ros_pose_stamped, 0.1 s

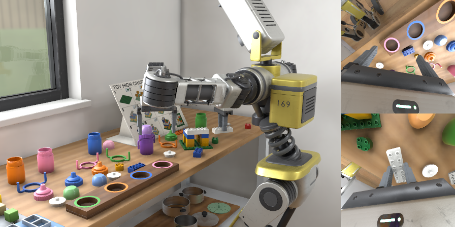R 355 -262 48, 0 0 -100, 83 -56 0, 31. L 309 291 170, 1 0 -100, 69 73 0, 107. Base. Camera -529 1320 545, 59 -78 -23, -80 -60 0
right_pose: {position: {x: 0.3553, y: -0.2620, z: 0.0477}, orientation: {x: -0.883, y: -0.469, z: -0.001, w: 0.001}}
right_gripper: {position: 0.0306}
left_pose: {position: {x: 0.3085, y: 0.2914, z: 0.1698}, orientation: {x: 0.369, y: 0.929, z: 0.001, w: 0.002}}
left_gripper: {position: 0.1069}
base: {forward: 0.0000, left: 0.0000, turn_left: 0.000}

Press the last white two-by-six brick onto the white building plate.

right_pose: {position: {x: 0.3622, y: -0.2430, z: 0.0887}, orientation: {x: -0.887, y: -0.462, z: -0.001, w: 0.001}}
right_gripper: {position: 0.0000}
left_pose: {position: {x: 0.3085, y: 0.2915, z: 0.1697}, orientation: {x: 0.369, y: 0.929, z: 0.001, w: 0.002}}
